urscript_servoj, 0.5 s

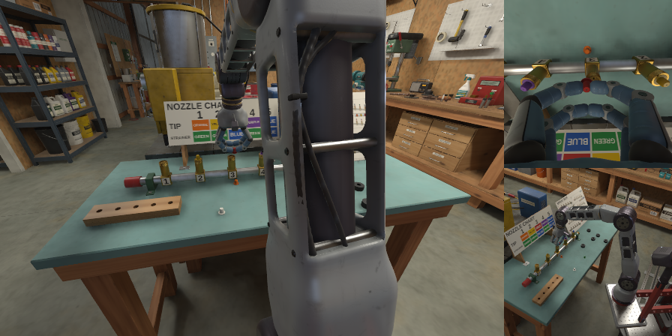R joints 31 12 97 -1 60 -85, 783 -286 116, 15 -11 -98, 59 81 0, 7, tips 18 -13 131, 18 10 131, -18 6 129, -18 -6 129. Torso joints 225. Base. Head -47 27. Camera 312 123 366, 61 -65 -46, -73 -68 0
servoj([0.5461, 0.2178, 1.6939, -0.0184, 1.0474, -1.4804])
rq_move(242)
set_thumb([0.018, -0.013, 0.131])
set_index([0.018, 0.010, 0.131])
set_middle([-0.018, 0.006, 0.129])
set_ring([-0.018, -0.006, 0.129])
set_torso([0.225])
set_base([0.000, 0.000, 0.0000])
set_head([-0.8175, 0.4799])

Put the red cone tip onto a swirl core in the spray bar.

servoj([0.5304, 0.2426, 1.6711, -0.0163, 1.0233, -1.4649])
rq_move(255)
set_thumb([0.019, -0.007, 0.127])
set_index([0.018, 0.001, 0.126])
set_middle([-0.018, 0.000, 0.126])
set_ring([-0.018, 0.000, 0.126])
set_base([0.000, 0.000, 0.0001])
